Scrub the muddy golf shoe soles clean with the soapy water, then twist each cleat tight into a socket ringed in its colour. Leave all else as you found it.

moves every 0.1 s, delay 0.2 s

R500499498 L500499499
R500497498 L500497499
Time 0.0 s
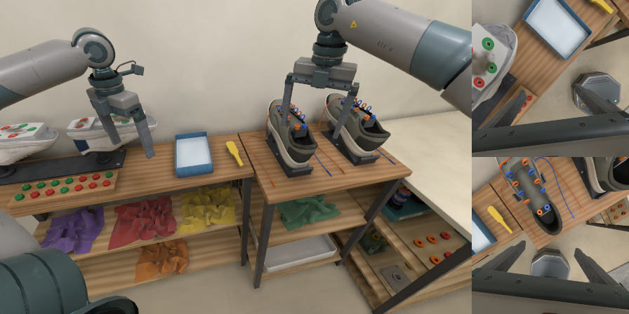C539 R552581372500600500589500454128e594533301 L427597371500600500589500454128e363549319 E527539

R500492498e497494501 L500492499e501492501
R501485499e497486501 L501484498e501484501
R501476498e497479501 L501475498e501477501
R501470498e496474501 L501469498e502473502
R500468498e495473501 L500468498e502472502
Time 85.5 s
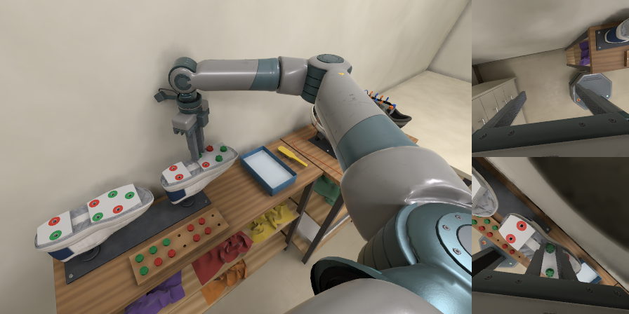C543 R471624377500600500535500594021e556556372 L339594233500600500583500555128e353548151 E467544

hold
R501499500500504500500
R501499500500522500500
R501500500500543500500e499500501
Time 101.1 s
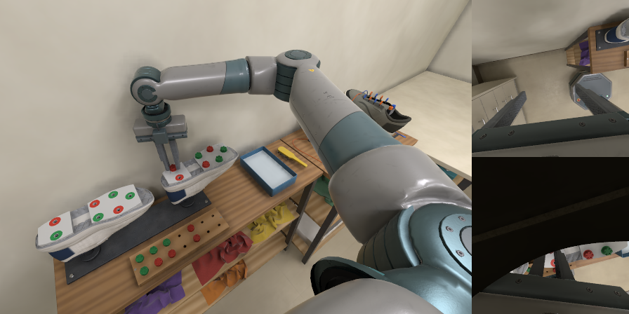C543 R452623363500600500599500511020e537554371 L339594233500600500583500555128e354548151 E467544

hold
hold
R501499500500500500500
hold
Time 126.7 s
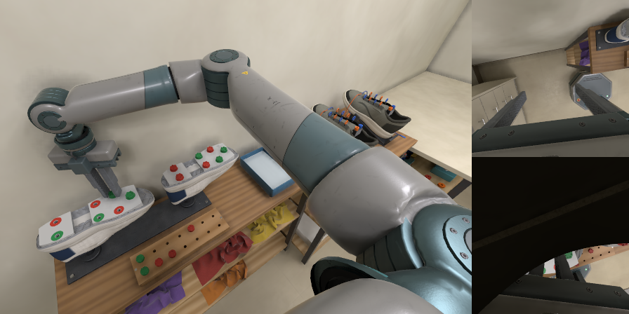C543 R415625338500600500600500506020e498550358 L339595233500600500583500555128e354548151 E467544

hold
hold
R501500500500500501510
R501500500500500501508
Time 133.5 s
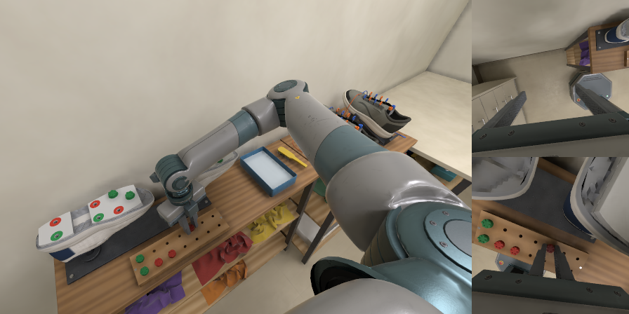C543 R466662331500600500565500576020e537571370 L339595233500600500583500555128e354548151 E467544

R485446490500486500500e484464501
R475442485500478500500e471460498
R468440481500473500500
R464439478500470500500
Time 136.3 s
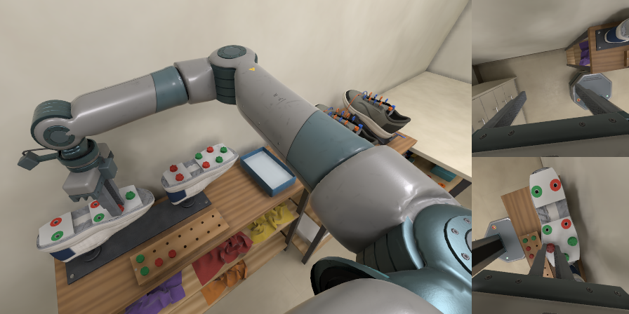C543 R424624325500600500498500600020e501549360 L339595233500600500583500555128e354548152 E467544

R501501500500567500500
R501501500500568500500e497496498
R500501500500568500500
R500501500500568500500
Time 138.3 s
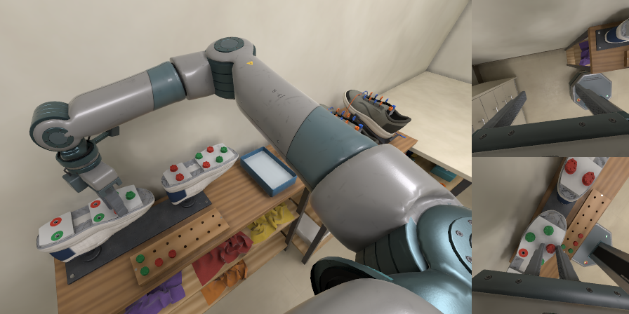C543 R424625325501600500584499446030e501545359 L339595233500600500583500555128e354548151 E467544

R517476489500475501500e508485502
R530483480500467500500
R539498474500462500500
R543513474500460500500
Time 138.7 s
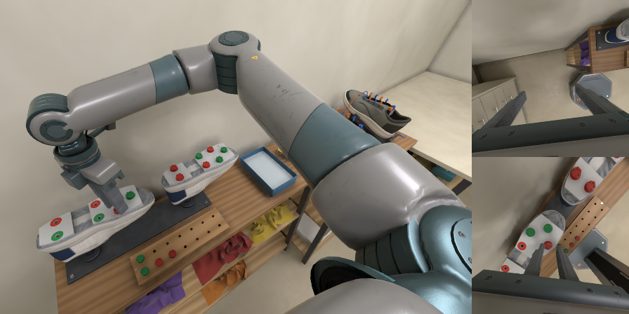C543 R428619322500600500594500467030e504541360 L339595233500600500583500555128e354548151 E467544

R539525479500459499500
R534535485500459499500
R530543490499459499500
R528548493499460499500e510530506
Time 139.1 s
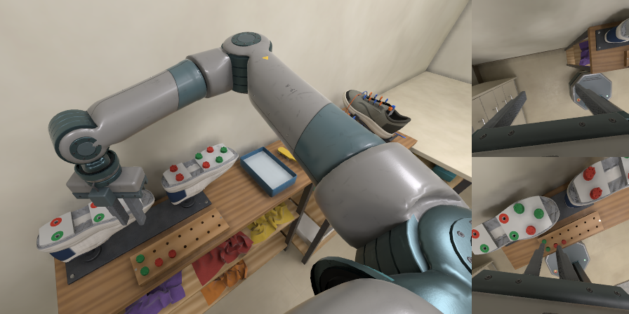C543 R441626315500600501599500514030e509545363 L339595233500600500583500555128e354548151 E467544

R528549494500460500500
R527549494500459500500
R524548494500464500500
R518548495500473500500
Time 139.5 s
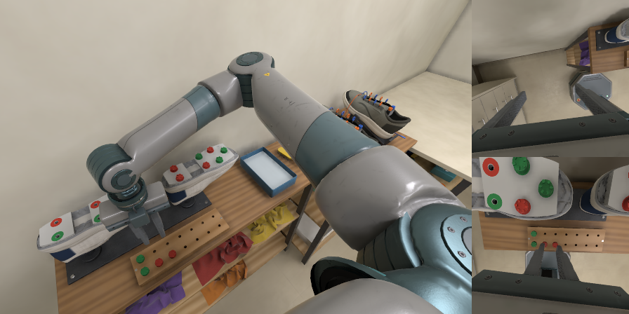C543 R450643313500600500581500558030e514556366 L339596233500600500583500555128e354548151 E467544

R512545497500484500500
R507541499
R504531500e499519498
hold
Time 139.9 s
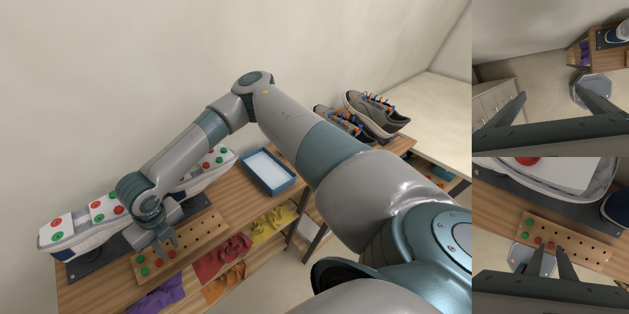C543 R454657311500600500565500576030e515564366 L339596233500600500583500555128e354548151 E467544

hold
hold
hold
R501500499500500500469
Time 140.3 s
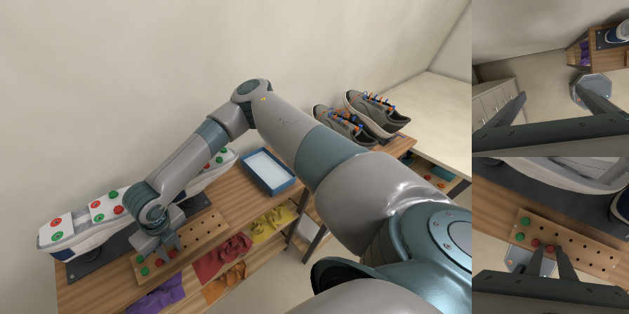C543 R455663311500600500564500577030e515569365 L339596233500600500583500555128e354548151 E467544

hold
hold
hold
R501497500
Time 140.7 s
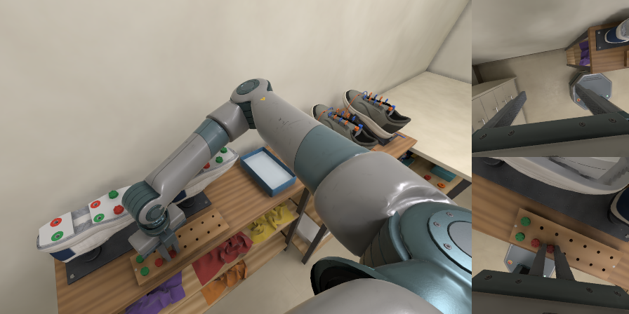C543 R455663311500600500564500577020e515569365 L339596233500600500583500555128e354548151 E467544

R501485500
R500470500
R494454500500498500500
R486445501500495500500
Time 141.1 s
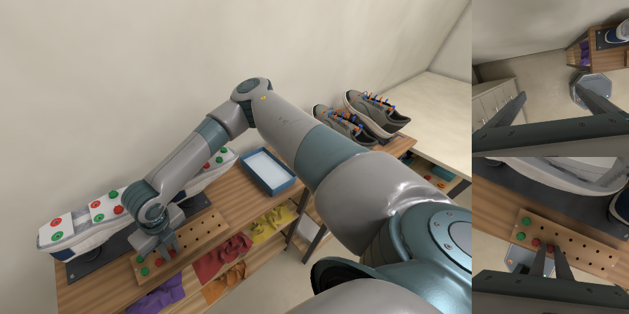C543 R455661311500600500564500577020e515568365 L339596233500600500583500555128e354548151 E467544

R477440501500492500500
R471438502500490500500e483457493
R467437502500489500500e480458490
R465438504500489500500e480459488
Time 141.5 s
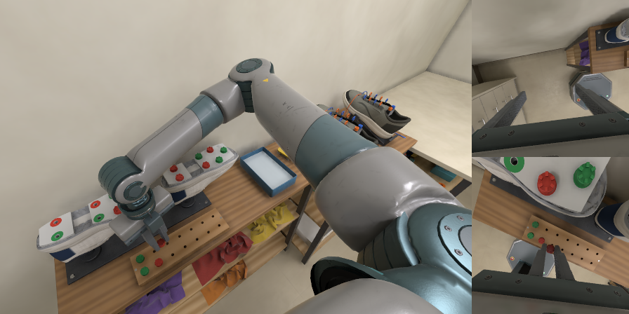C543 R448640312500600500558500581020e511553365 L339596233500600500583500555128e354548151 E467544

R459445508500488500500
R453455515500488500500
R446470523500488501500
R442484530500488501500
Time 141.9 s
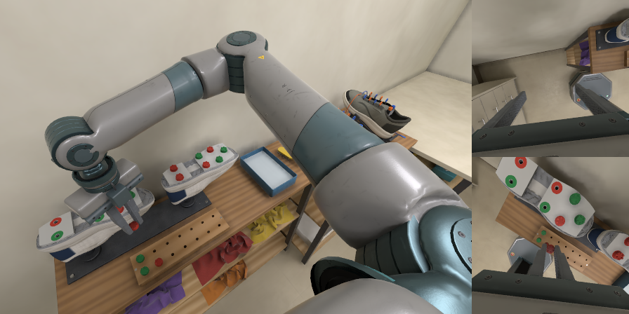C543 R434621315501600500546500589020e504541361 L339595233500600500583500555128e354548152 E467544

R441493535500489501500
R442499535501489501500
R455508528501492501500e469511482
R470517518502494501500
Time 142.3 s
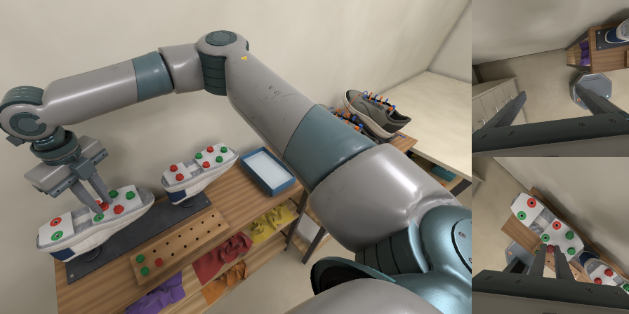C543 R414617325501600499534501594020e494542355 L339595233500600500583500555128e354548151 E467544

R486516510
hold
hold
hold
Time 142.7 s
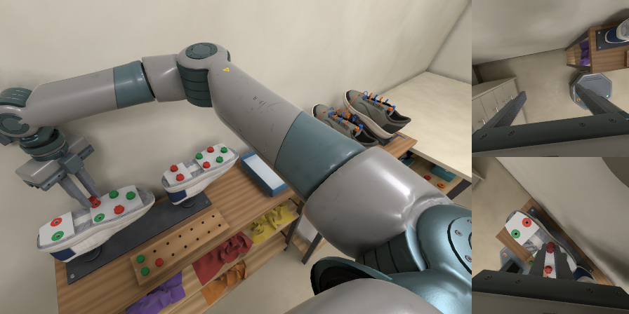C543 R406622330501600500529500596020e488545352 L340596233500600500583500555128e354548151 E467544

hold
hold
R502503499
R502505499
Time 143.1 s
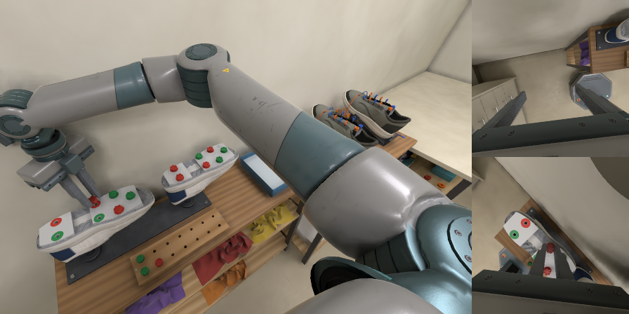C543 R406622330500600500529500596020e488546352 L340595233500600500583500555128e354548151 E467544

R502506499
R502506499
R502505499
R502503499500504501500
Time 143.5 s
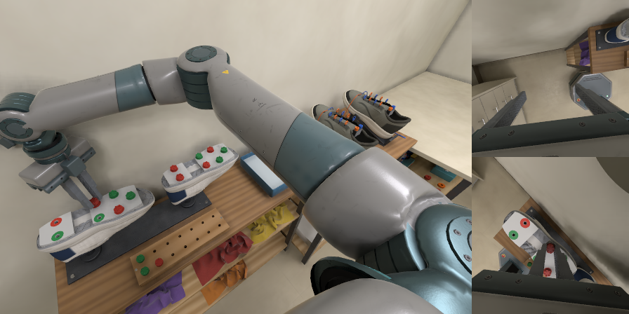C543 R406624330500600500529500596020e488547352 L340595233500600500583500555128e354548151 E467544

R501501500500522501500
R501501500500543500500e498499498
R501502500500559500500
R501502500500566500500
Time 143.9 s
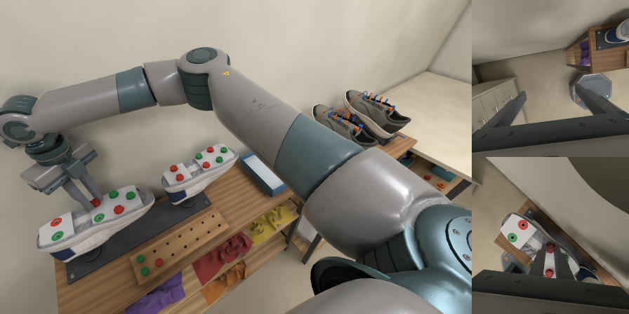C543 R406625330500600500541500591020e488547352 L339595233500600500583500555128e354548151 E467544

R501501500500568501500e498496498
R501501500500564501500
R501501500500546501500
hold
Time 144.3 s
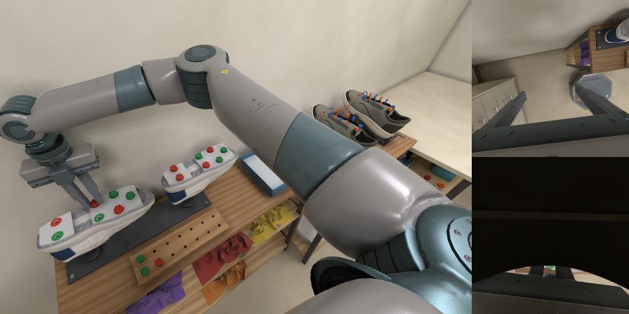C543 R406625330500600500595500530020e488545352 L339595233500600500583500555128e354548152 E467544

hold
R501501500500503500500
hold
hold
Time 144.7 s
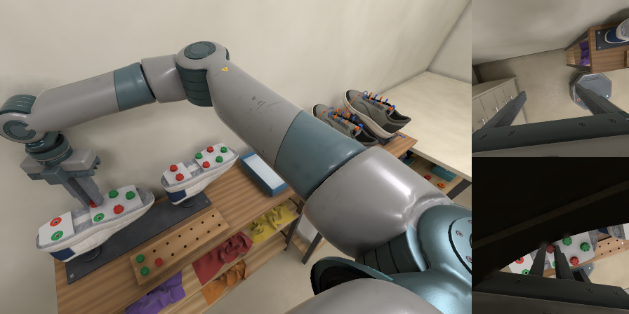C543 R406624330500600500600500509020e488545352 L339595233500600500583500555128e354548152 E467544

hold
R501499500
hold
hold
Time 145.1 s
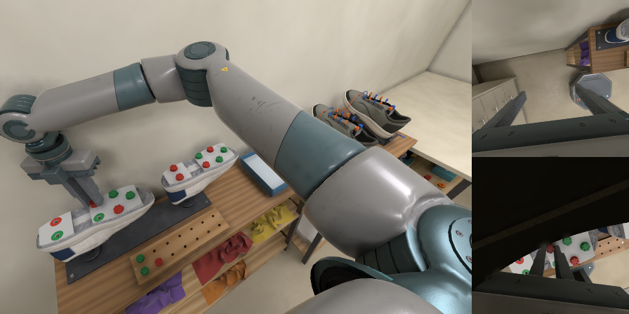C543 R406624330500600500600500509020e488545352 L339595233500600500583500555128e354548152 E467544

hold
hold
hold
hold
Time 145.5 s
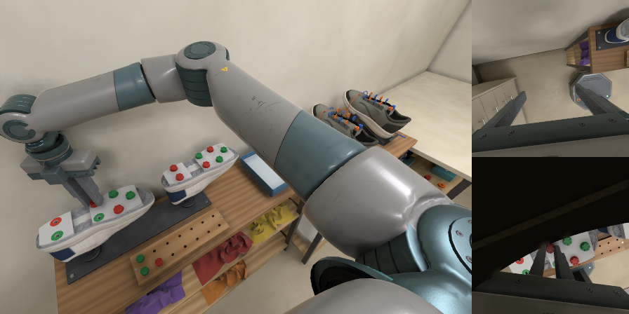C543 R406624330500600500600500509020e488545351 L339595233500600500583500555128e354548152 E467544

hold
R501499500500500500510
R501499500500500500508
hold
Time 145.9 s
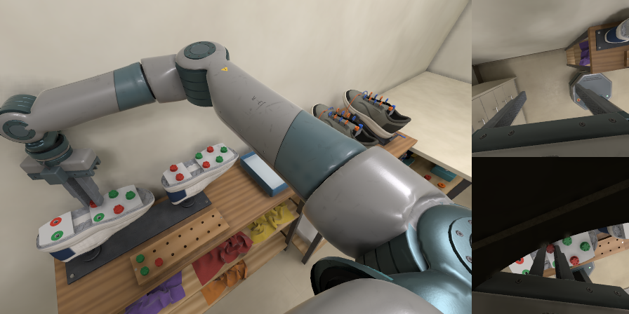C543 R406624330500600500600500509020e488545351 L339595233500600500583500555128e354548152 E467544

R502499499
R502499499500496500500
R502499499500479501500
R501500500500460501500
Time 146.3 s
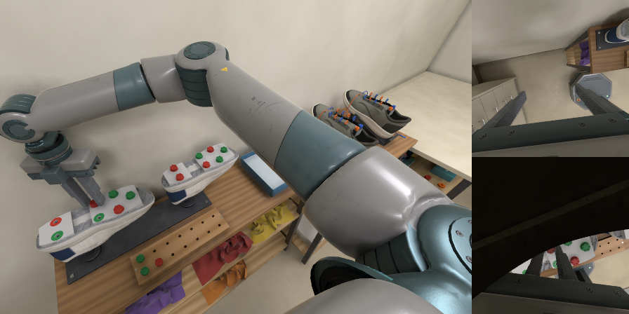C543 R406624330500600500600500510028e488545351 L340595233500600500583500555128e354548151 E467544

R501500500500447500500e498506499
R502500500500442500500
R502499500500441500500
R502499499500445500500
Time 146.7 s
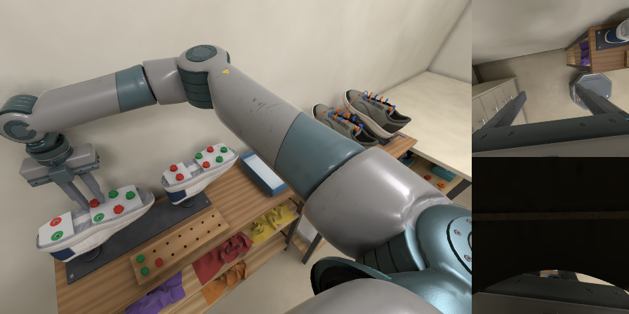C543 R406625330500600500581500558028e488546352 L340595233500600500583500555128e354548151 E467544

R501499500500462500500
hold
hold
hold
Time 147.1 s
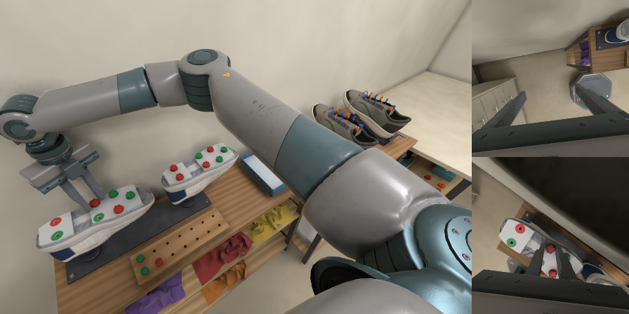C543 R406625330500600500543500590028e488548352 L340595233500600500583500555128e354548151 E467544

R502499499
R502499499500500500472
hold
hold
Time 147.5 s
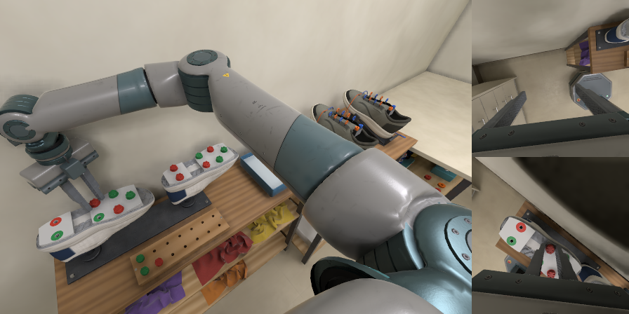C543 R406625330500600500542500591028e488548352 L340595233500600500583500555128e354548151 E467544

hold
hold
R502499500500514500500e498495498
R502500500500535500500
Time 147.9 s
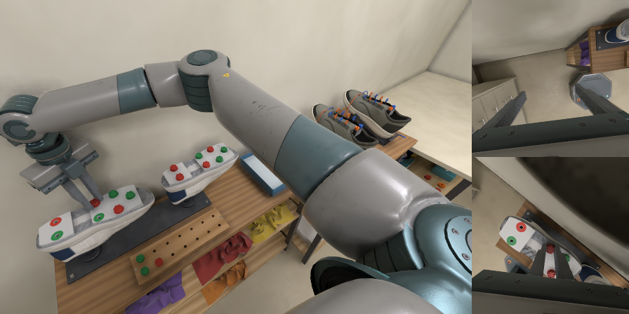C543 R406625330500600500542500591020e488548352 L340595233500600500583500555128e354548151 E467544

R502500500501554500500
R502500500501563500500
R502500500500566500500e498496498
R502500500500567500500
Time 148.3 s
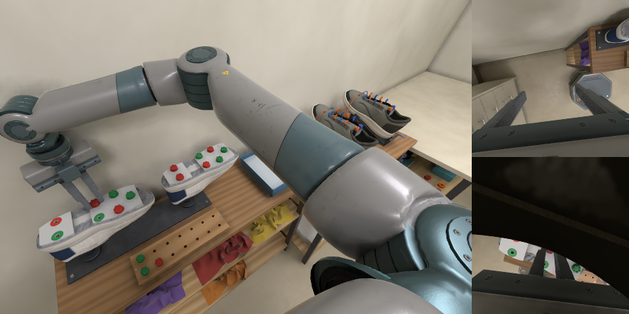C543 R406625330500600500581500558020e488547352 L340595233500600500583500555128e354548152 E467544

R502499500500554500500
R501499500500533500500
R501499500
hold
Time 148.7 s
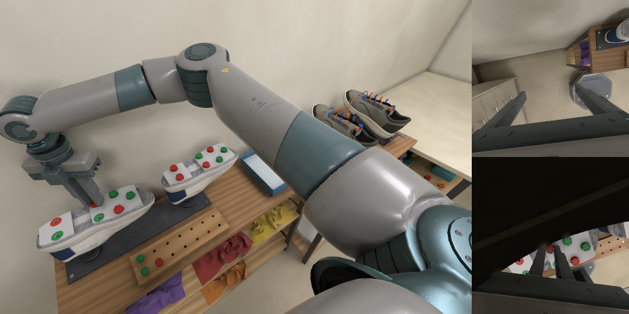C543 R406625330500600500600500499021e488545352 L340595233500600500583500555128e354548152 E467544

hold
hold
hold
R501499500500501501510
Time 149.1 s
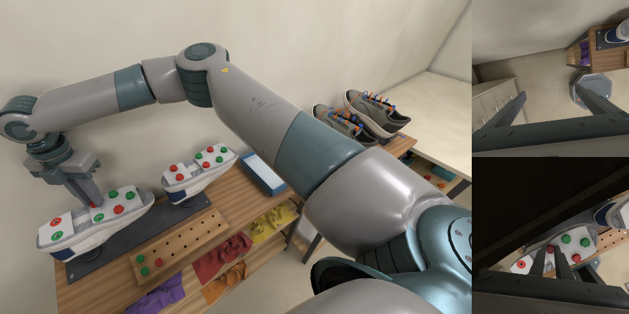C543 R406625330500600500600500495020e488545352 L339595233500600500583500555128e354548151 E467544

hold
hold
hold
R501499500500500500500
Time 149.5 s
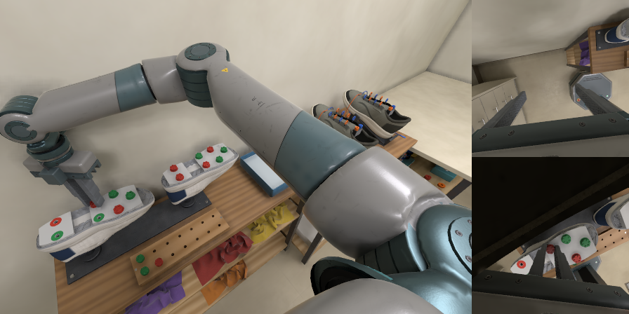C543 R406625330500600500600500495020e488545352 L339595233500600500583500555128e354548151 E467544

hold
hold
R505491496500496500500
R510479490500490501500
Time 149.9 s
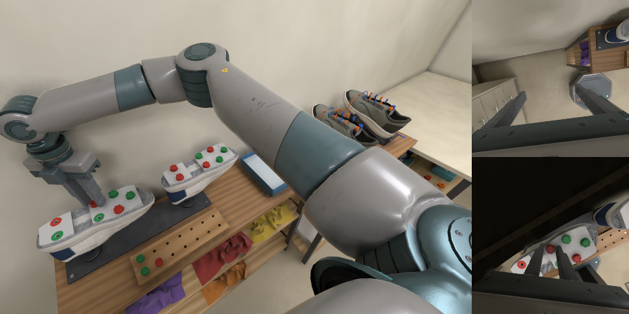C543 R406625330500600500600500495030e488545351 L340595233500600500583500555128e354548151 E467544

R522475477500483501500
R538484461500476500500e516484508
R550497449500472500500
R555508444500469499500
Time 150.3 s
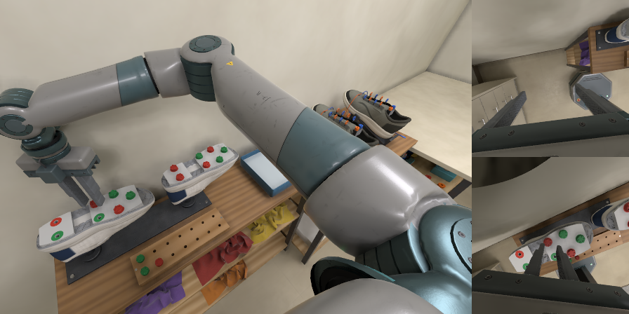C543 R412619324500600500599500511030e492541353 L340595233500600500583500555128e354548151 E467544

R551526449500468499500
R543546461500467499500
R536563471499467499500e499539504
R530572477499468499500
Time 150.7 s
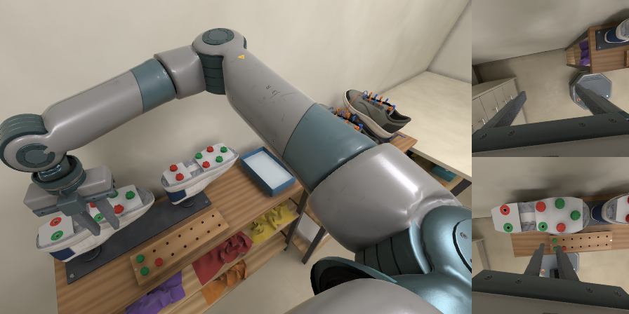C543 R428626307500600501588500547030e496543357 L339595233500600500583500555128e354548152 E467544

R525570482499473500500
R519565486500479500500
R512555492500487500500
R507546496
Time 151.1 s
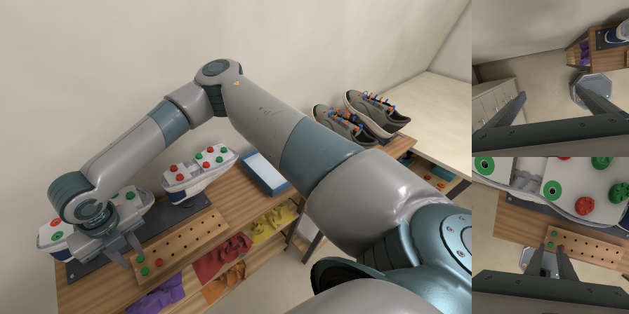C543 R437650301500600500568500573030e496558357 L339595233500600500583500555128e354548151 E467544

R503532499e498522497
R502517500e498510498
hold
hold
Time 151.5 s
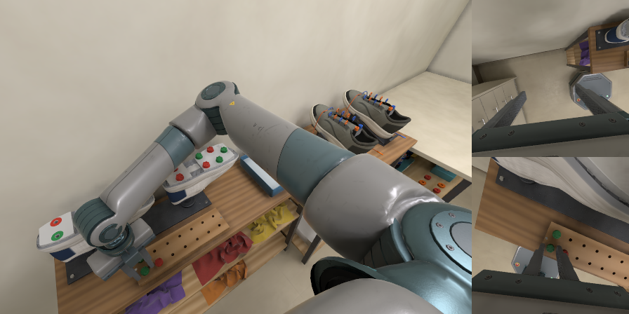C543 R438663300501600500564500577030e495567356 L339595233500600500583500555128e354548151 E467544

R501499499
hold
hold
R501499500500500500469
